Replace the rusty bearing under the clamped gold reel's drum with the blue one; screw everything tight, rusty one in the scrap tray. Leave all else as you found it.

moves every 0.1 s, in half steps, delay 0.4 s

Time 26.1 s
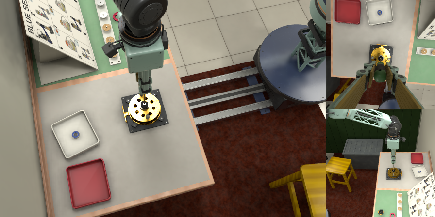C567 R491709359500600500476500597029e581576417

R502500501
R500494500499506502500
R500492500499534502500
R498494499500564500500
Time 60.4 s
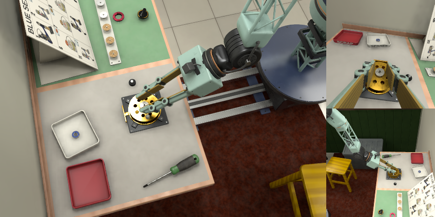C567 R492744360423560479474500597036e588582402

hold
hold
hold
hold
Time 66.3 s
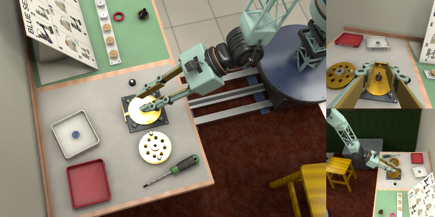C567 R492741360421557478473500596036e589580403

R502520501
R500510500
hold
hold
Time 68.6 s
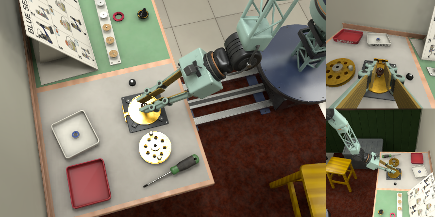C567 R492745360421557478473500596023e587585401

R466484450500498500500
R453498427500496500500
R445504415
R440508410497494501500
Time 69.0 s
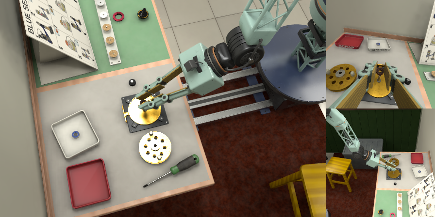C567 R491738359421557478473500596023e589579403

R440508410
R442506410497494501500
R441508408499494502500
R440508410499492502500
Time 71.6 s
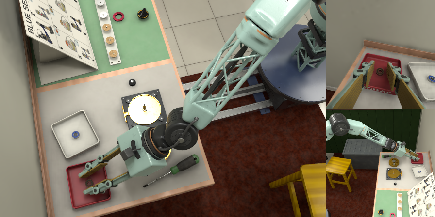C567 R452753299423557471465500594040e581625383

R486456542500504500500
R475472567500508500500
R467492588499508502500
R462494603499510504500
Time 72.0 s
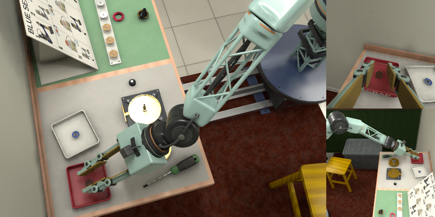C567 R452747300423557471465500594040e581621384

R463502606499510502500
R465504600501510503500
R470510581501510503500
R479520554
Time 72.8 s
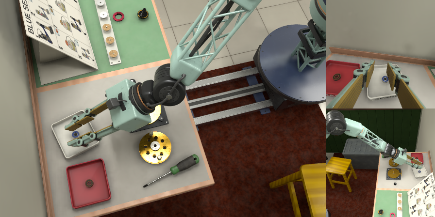C567 R439743334419554478474501597040e573610399

R502500501
hold
hold
R499502504
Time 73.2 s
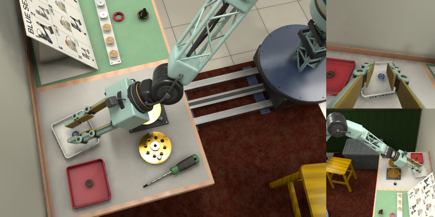C567 R438746336419554479475500597040e572612400

R497506508
R499518510
R499526508
R501530504
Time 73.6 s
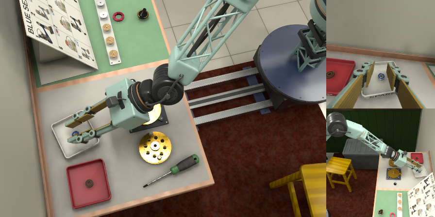C567 R439746336418554480476500597040e572612400

R499524502
R500516500
R500508500
hold
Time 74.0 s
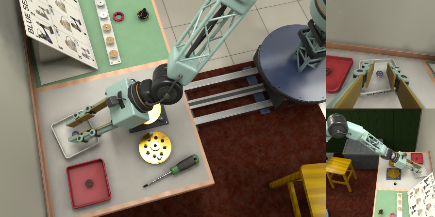C567 R438750338419554480476500597040e571614400

hold
R500500500500500500460
hold
hold
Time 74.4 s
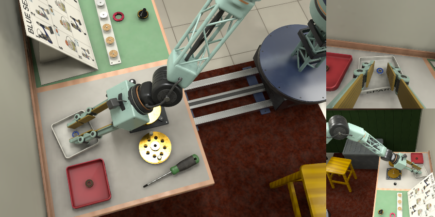C567 R438753338418554480476500597040e570617400

hold
hold
hold
hold
hold
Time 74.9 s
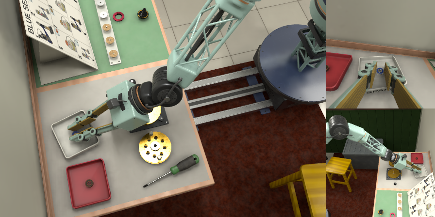C567 R438753338418554480476500597024e570617400

R502492501
R504482501
R509462503
R517450506
R535444514
R554450523
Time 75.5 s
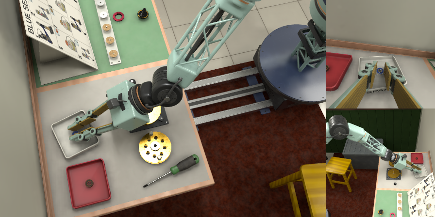C567 R438753338418554479476500597023e570617400

R574460532
R585470536
R590484540
R594494541503500499500
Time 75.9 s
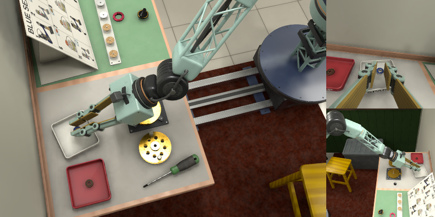C567 R442743339418554479475501597023e573607402

R594500539
R594502539
R593500538501500498500
R590502540
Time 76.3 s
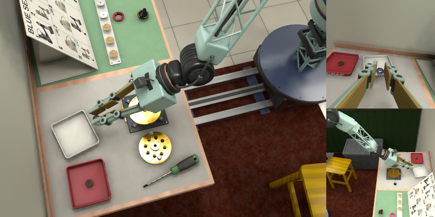C567 R459736346418553478475501597023e580592403

R577506533
R559512525503500499500
R533520514
R515524505
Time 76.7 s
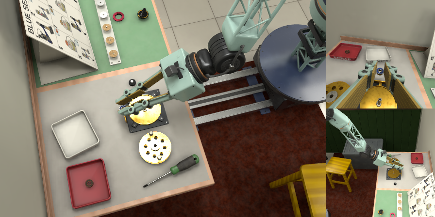C567 R479736355418553477474501596023e586583403

R504520501
R502514501
hold
hold
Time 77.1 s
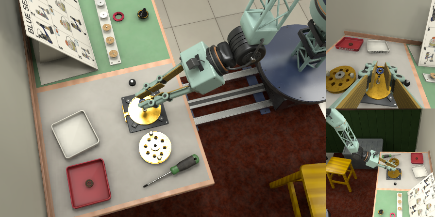C567 R492738360419553477473501596023e589580403

hold
hold
R498502499
hold
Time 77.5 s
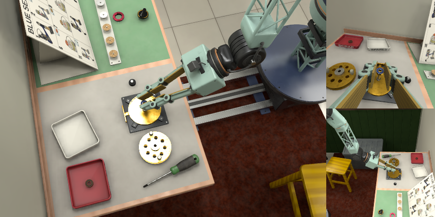C567 R493741360419554477473500596023e588582401

R500506500
R502508501
R500510500
R500512500
R498514499
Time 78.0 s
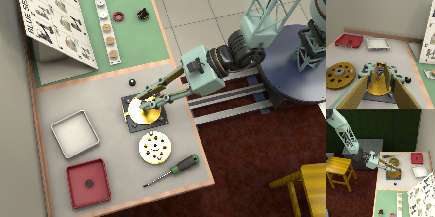C567 R493741360419554477473500596023e588583401

R498514499
R498514499
R500514500
R500516500
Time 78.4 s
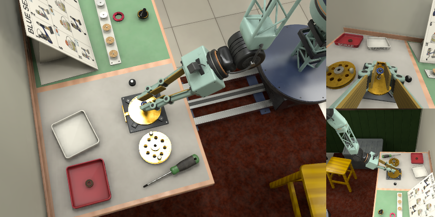C567 R493743360419554477473500596023e587584401

R497516501
R497516501
R497512501
R498514499
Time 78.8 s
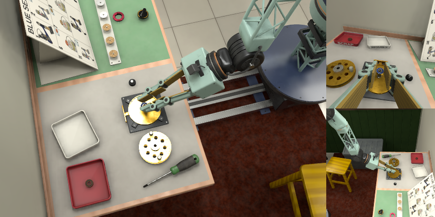C567 R493745360419554477473500596023e587586400

R500514500
R500514500
R499514502
R497516501
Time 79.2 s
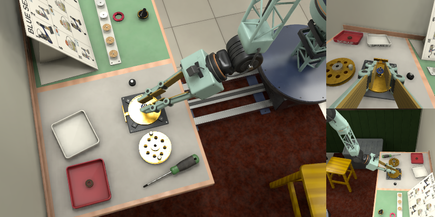C567 R493747360419554477473500596023e586588399

R497516501
R500514500
hold
hold
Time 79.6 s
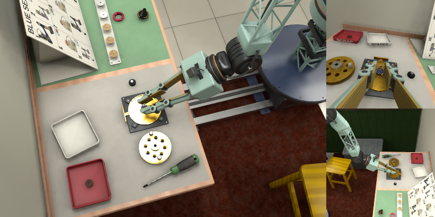C567 R493749360419554477473500596023e585590399

R497508501
R497504501501500498513
R499502502
hold
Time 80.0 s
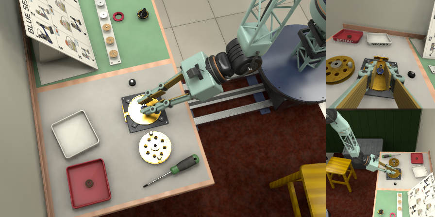C567 R493750360418553477473500596023e585591398

hold
hold
R500500500
hold
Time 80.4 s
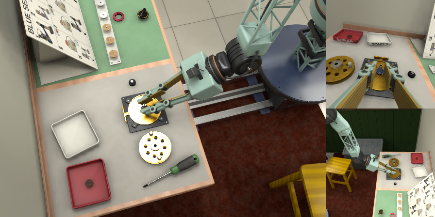C567 R493750360419553477473500596027e585591399

R500494500
R500484500
R500468500
R501456498
R502452488501500498500
R507458475
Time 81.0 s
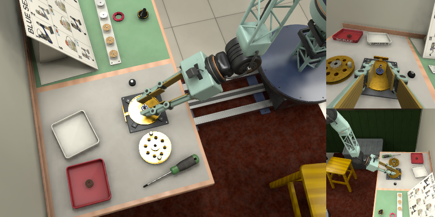C567 R493750360419554477473500596036e585590399

R513474450501498496500
R519488428501496496500
R522498412502494494500
R523502409502494494500
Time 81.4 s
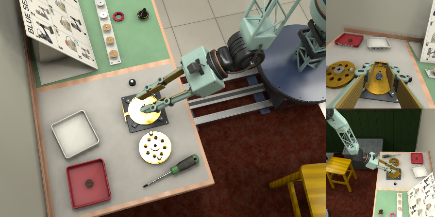C567 R493742360419554477473500596036e588583401

R526502412502496494500
R523504421502496494500
R516502442501496496500
R508500465499496497500
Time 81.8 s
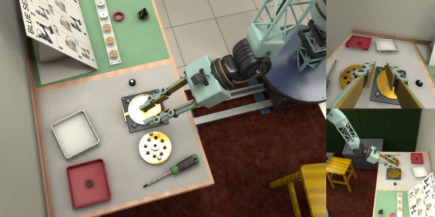C567 R496738346421557476471500596036e594581396

R503502484
R501500496
R500500500
hold
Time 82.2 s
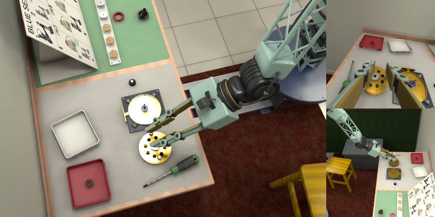C567 R501739330424560476469499595036e601582388

hold
hold
R500506500
R500516500
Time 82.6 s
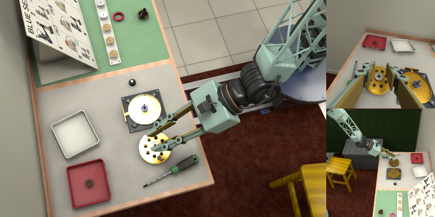C567 R501739328424560474468500595036e601582388

R500530500
R500536500
R500536500
R500532500
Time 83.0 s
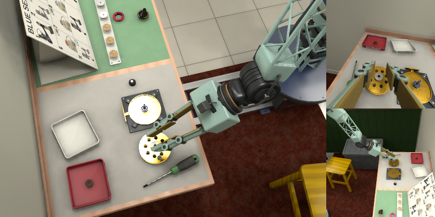C567 R501740328424560474468500595036e601583388

R500520500
R500510500
hold
hold
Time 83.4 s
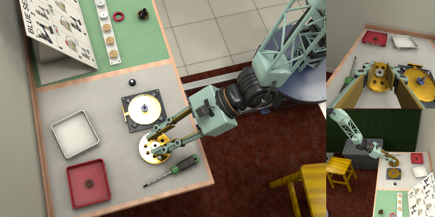C567 R501747328424560474468500595036e599588386

R502502501500500500464
hold
R500500500
hold
hold
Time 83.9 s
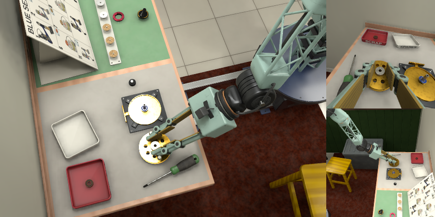C567 R501749328424560474468500595036e598590385

hold
hold
hold
R500496500
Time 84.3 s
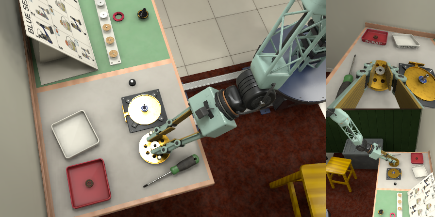C567 R501749328424560474468500595029e598590385

R500490500
R500476500
R500462500
R500448500
R499442504
R496450518
